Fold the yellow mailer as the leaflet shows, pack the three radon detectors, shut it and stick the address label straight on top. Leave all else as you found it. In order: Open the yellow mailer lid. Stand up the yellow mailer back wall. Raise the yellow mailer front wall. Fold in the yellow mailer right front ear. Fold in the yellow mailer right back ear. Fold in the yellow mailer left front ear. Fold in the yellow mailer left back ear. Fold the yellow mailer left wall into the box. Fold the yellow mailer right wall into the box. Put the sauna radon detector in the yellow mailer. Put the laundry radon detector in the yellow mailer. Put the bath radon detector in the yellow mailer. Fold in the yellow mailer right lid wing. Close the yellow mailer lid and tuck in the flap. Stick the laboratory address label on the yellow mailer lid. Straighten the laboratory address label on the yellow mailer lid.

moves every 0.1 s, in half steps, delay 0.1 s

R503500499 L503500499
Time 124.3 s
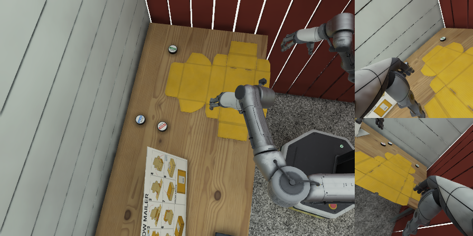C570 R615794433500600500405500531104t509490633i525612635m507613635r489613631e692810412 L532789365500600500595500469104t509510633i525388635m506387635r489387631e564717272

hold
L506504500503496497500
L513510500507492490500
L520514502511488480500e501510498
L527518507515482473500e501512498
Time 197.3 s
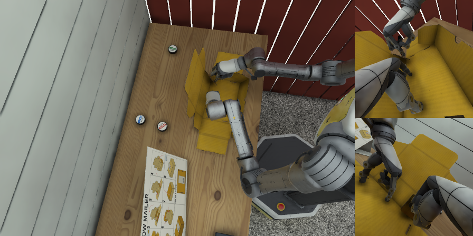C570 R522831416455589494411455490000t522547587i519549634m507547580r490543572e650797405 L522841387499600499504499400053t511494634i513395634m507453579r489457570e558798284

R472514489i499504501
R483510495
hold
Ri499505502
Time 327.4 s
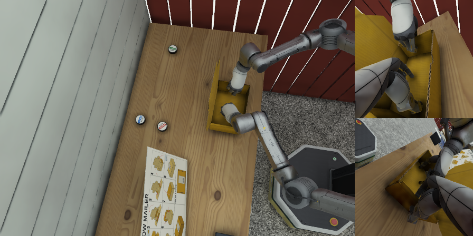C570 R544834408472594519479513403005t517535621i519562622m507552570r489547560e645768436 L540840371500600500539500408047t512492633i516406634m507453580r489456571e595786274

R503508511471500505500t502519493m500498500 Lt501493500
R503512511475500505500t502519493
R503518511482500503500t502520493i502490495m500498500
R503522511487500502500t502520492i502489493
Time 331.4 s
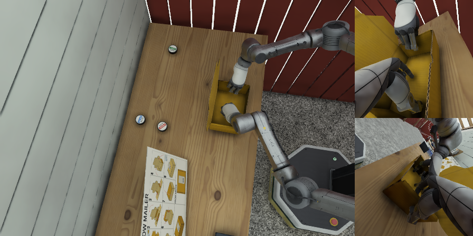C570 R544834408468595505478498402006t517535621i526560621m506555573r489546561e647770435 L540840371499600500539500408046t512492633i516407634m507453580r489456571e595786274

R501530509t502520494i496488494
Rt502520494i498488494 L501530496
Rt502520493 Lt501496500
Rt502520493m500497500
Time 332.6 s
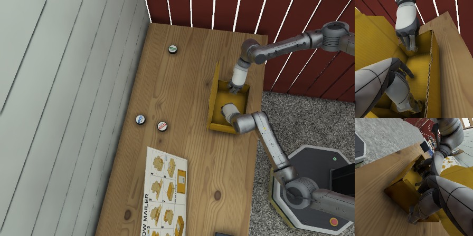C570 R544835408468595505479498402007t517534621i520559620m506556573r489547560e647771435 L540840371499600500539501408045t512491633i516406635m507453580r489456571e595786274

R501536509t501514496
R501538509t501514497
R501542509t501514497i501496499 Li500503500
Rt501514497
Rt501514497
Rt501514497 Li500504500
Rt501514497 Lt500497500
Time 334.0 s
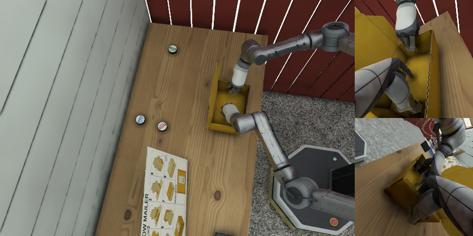C570 R544835408468595506479500402006t517534622i520558620m506555573r489547559e646771435 L540840371499600500538501408046t512492633i516407634m507453580r489456571e595786274

R502496507497500497500t502523491 Lt501495501
R502488507499500497500t502523491i502487493
R501488504509500497500t502522491i503486492 Lt501494501
R500492500521500494500t502521490m500498499 L502530492t501493501i500501501
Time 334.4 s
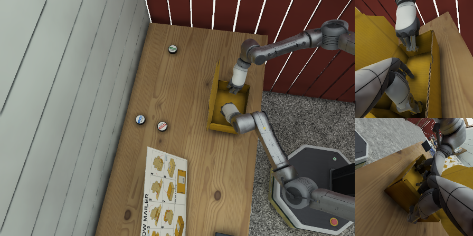C570 R545835409471595510479504402004t517537623i523559622m506555574r489547560e646769436 L540840371499600501539501408046t511493633i517408635m507453580r489456571e595787274

R499496497530500493500t502521490i500485490
R497496497533500494500t502520490m500498499
R497498497535500495500t502520490m500498499 Li500500499
R497502495536500493500t502520490m500499498
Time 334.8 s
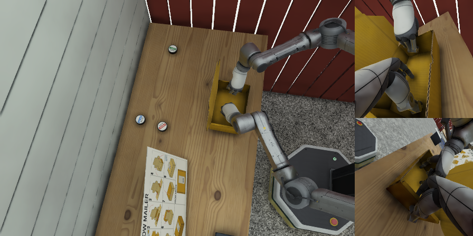C570 R545835409475592529480524405002t517538623i520559621m506552573r489547560e642767435 L540840371499600501539501408046t512493633i516408635m507453580r489456571e595787274

R498504493536500493500t502519490m500499498
R500506494536500493500t502520490 Li500500501
R499502496527500494500t502520490i502486493m500499498 Li500500501
Rt502521490m500499498
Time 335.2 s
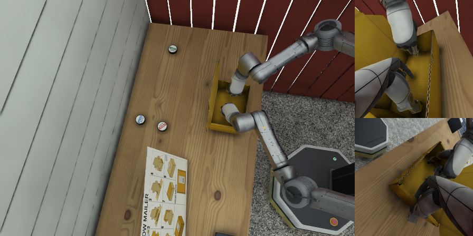C570 R545835409479584550481547414003t517536624i520559620m506551571r489547560e637767433 L540840371500600500539500408046t512492634i516408634m507453580r489456571e595786274

R501498498t502522489 Li500499500
R501496498t503522488m500499498 Lt501495500
Rt503522488m501499498
R499498497504498499500t503522488 Li500499501
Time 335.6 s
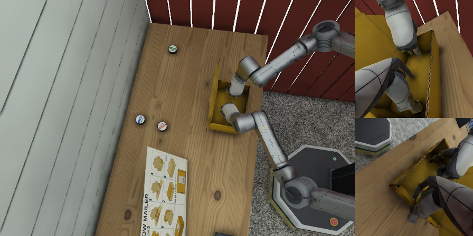C570 R545835409480583552481549415003t517536624i523560621m506550569r489547560e637767432 L540840371500600500539500408046t512492633i516407634m507453580r489456571e595786274

R501498498t503522488m500499499
Rt503522488
Rt503522488
hold
Li501498500
hold
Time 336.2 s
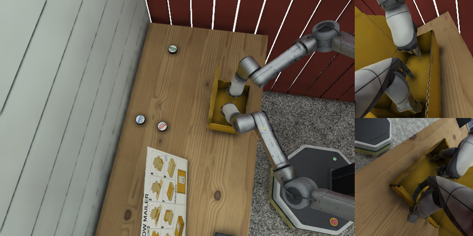C570 R545835409480583552481549415003t517536624i523560621m507549567r489547560e637767432 L540840371499600500539501408046t512492633i516407635m507453580r489456571e595787274

hold
R500496500489498503500
R501496503475498505500i499486493
R503496505468498507500 Li500498501
R503496505468498507500t505520490
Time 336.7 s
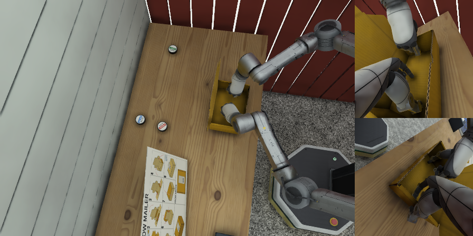C570 R545835409477588541480537409002t517537623i523560621m507549567r489547560e641767435 L540840371499600500539500408046t512492633i516407634m507453580r489456571e595787274

R501496504470500507500
R500496506473500506500 L502528494i500497500
R502496507473500506500t505520490i499489493
R501498509471500505500t505521490i498491495
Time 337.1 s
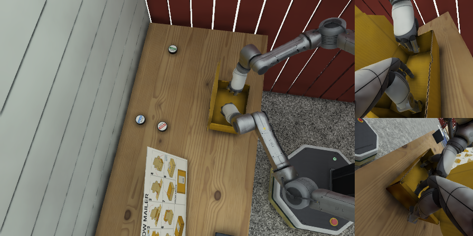C570 R544834409473593523479517404003t517535624i523556620m507552568r489547560e645767436 L540840371500600501539501408045t512491633i516406635m507453580r489456571e595787274

R503498511469500505500t506522489i499494496m500497500
R503500511471500505500t506523489i500497498m500497500
R503506511478500503500t506524489i500498499m500497500 L500528494i499501500
R503514509485500501500t506524489m500497500
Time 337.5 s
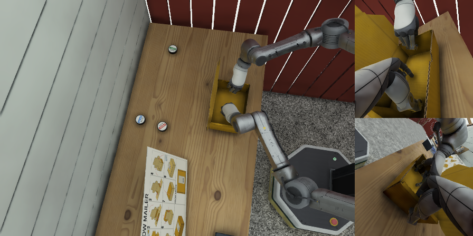C570 R544834408469595507479500402006t516532624i521555619m506553570r489547560e647768436 L540840371500600500539500408044t512489633i517404635m507453580r489456571e595786274

R503520509487500500500t507525488m500497500 L500530494i499502500
R503524509t507525488 Lt500499501i499503500
Rt503524489i502493495 Li499504500
R503524511t503524489 Lt500500501i499505501
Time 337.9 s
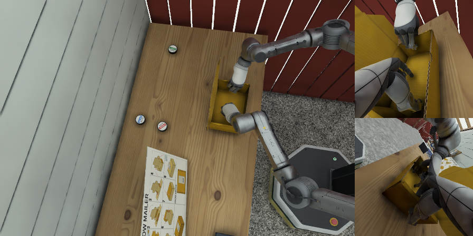C570 R544834408468595503479496402007t516531624i520555620m506553570r489547560e647769436 L540840371500600500539500408044t512488633i516403634m507453580r489456571e595786275

Rt503524490
R503524511t503525490i500495497 L500532494i500505500
Rt503525490 Lt500501500
Rt503525490 Li501505500
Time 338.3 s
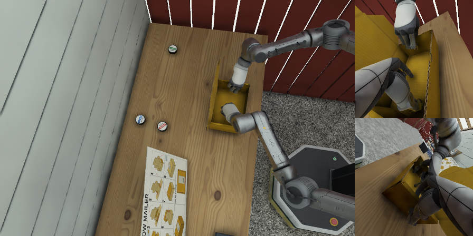C570 R544834408468595504479497402006t516531624i522553618m506553570r489547560e647769436 L540840371500600500539500408043t512488633i515405634m507453580r489456571e595786275

Rt503525490 Lt500502500
R503526511494500498500t503522491i500498499
R503530509497500497500t503521491i500499499 Lt500502501i501506501
R503530509497500497500t502520492i499500500
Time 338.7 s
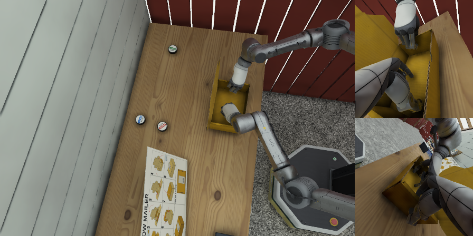C570 R544834408468594505479498402006t516531624i521553618m506553570r489547560e647769436 L540840371499600500539500408043t512489633i516405634m507453580r489456571e595786275

R503530509497500497500t502519493i499501500
Rt502518493 Lt499503501i501506500
Rt502518493i500501500
Rt502518494i500501501 Li501507500
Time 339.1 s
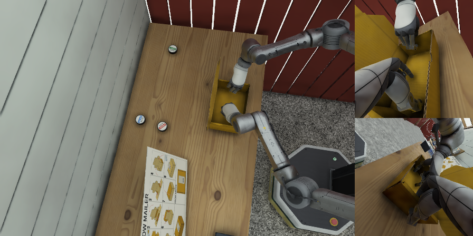C570 R544834408468595507479500402006t516531624i521554618m506553570r489547560e647769436 L540840371499600500539500408043t512489633i516406634m507453580r489456571e595786275

Rt502517494
Rt502517494 Lt499504500
Rt502517494
Rt502517494
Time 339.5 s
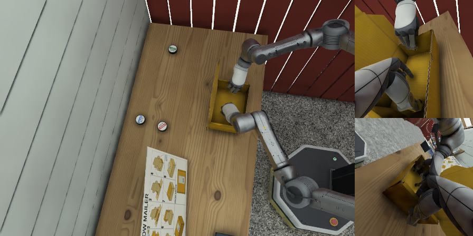C570 R544834408468595506479499402007t516531624i521555619m506553570r489547560e647769436 L540840371499600500539500408044t512489633i516406634m507453580r489456571e595786275

R501528509t503522492i501496498 Lt499505500i502507500
R503528505t503524490i501494496
R502528501t503525490 Lt499505501
R501528498t503525490
R499526496t503525491 Li502506501
